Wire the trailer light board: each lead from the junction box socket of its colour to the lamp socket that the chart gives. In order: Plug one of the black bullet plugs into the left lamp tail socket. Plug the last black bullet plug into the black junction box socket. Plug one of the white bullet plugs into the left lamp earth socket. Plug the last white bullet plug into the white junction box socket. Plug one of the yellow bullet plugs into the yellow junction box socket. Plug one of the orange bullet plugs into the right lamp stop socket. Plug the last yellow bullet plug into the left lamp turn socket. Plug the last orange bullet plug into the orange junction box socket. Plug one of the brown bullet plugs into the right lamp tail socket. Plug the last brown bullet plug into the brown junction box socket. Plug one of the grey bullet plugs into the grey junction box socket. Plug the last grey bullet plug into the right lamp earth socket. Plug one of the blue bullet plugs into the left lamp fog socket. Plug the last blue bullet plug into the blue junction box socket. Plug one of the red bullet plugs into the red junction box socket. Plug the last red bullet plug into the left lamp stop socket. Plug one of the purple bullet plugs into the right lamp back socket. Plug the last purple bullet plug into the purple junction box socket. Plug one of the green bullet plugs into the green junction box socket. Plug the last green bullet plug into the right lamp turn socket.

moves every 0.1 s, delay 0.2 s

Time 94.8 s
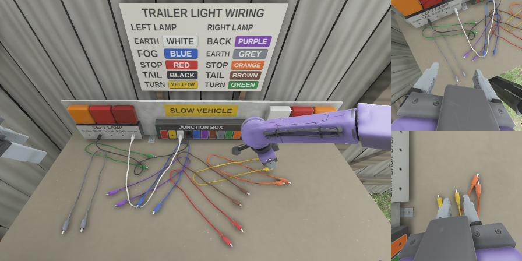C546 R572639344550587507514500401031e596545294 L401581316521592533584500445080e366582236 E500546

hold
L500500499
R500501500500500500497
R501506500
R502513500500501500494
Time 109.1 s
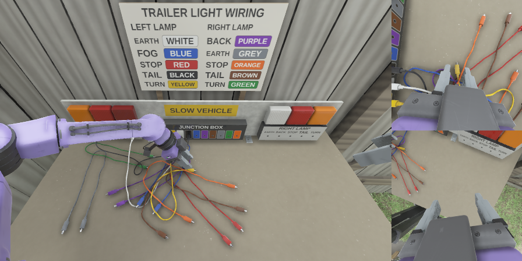C546 R602580313480593532585500553080e634582234 L494639344550586497492501400030e403562300 E500546

R469520503501460501495 L445466484499483502506e454478457
R465524503501453501500e501489507 L436460481499479503500e448480445
R464525503501450501495e502483510 L432457479499478503506
R464526502501450502500 L431457479499477503500
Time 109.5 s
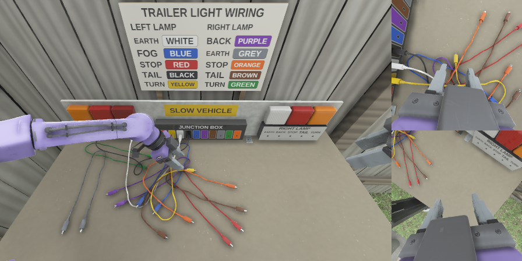C546 R596584313472592526568500574067e633582235 L484633341549587502503501400045e393556292 E500546

R464526502501450502494 L431457479499478503505
R465527502501450502500 L431457479498478503500
R466526502500450502495 L431457478498478503507
R467526502500450502500 L430458478497477503500
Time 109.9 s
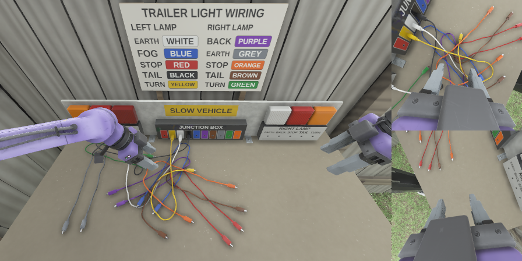C546 R584593314461592507518500598056e634576239 L462619335544588514528501404056e377553271 E500546

R468526502500450502495 L430458478497477503506
R469527503500449502500e483466547 L430458479497477503500
R469527503499449502495 L430458479497478503505
R470527504499449502500 L429458479497477503500
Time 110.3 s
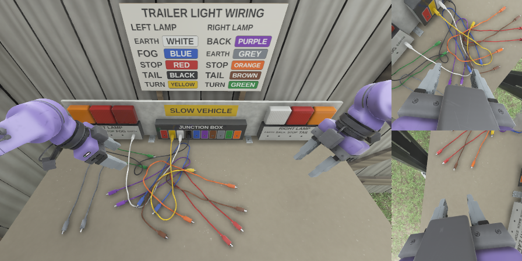C546 R573601315462591484463500593046e632562250 L439605328538590523551500414069e367566250 E500546

R470526504499450502495 L430458479497478503506
R471526504499450502500 L435461480498479503500
R471526504499450501495 L443466482498482502500
R472527505498450501500e461501552 L457475486498486502500
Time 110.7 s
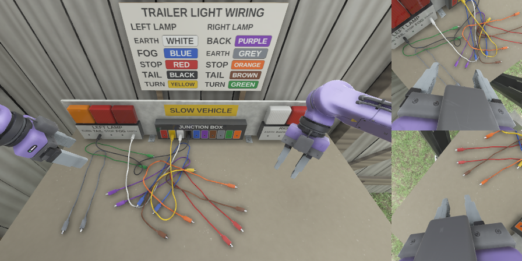C546 R563610316475590464418501558036e624553267 L417591321529591529571500430080e366581240 E500546

R472526507498450500500 L470483491498491501500
R472527508498450500500 L483490495498495501500
R472526509499450500500
R472526509499450500500
